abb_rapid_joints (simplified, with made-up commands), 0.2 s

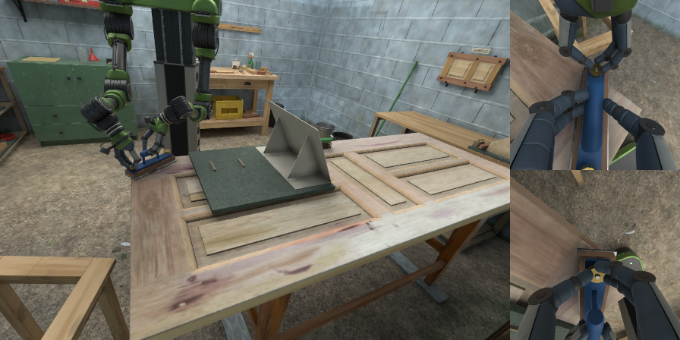R joints -16 40 58 37 -81 130, 659 30 857, -16 5 -99, -34 -94 0, 7, tips 0 -11 141, 12 8 142, -12 19 145. L joints -3 7 107 52 -96 63, 580 69 888, 55 -30 -77, -50 -87 -2, 19, tips 0 18 144, 12 -17 145, -12 -20 146. Torso joints 584. Base. Camera 1484 500 1373, -86 4 -51, -2 99 10
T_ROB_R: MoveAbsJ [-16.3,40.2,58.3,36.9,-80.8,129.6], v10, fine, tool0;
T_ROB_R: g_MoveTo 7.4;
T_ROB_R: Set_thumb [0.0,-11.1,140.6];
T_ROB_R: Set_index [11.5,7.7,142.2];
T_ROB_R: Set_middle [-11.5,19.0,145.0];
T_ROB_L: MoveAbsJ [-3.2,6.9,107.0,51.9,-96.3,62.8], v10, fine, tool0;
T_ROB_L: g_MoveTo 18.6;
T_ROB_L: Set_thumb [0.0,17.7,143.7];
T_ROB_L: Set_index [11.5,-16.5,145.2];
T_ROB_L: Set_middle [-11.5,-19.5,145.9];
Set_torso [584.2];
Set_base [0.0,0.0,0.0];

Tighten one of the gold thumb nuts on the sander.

T_ROB_R: MoveAbsJ [-16.9,35.2,66.4,30.0,-73.0,147.0], v200, fine, tool0;
T_ROB_R: g_MoveTo 0.0;
T_ROB_R: Set_thumb [0.0,5.1,134.0];
T_ROB_R: Set_index [11.5,-0.3,139.2];
T_ROB_R: Set_middle [-11.5,-0.9,137.9];
T_ROB_L: MoveAbsJ [-3.1,7.0,105.4,51.9,-96.2,62.5], v40, fine, tool0;
T_ROB_L: g_MoveTo 3.6;
T_ROB_L: Set_thumb [0.0,-8.6,130.4];
T_ROB_L: Set_index [11.5,3.2,137.5];
T_ROB_L: Set_middle [-11.5,3.2,137.3];
Set_torso [583.2];
Set_base [0.1,0.1,0.0];
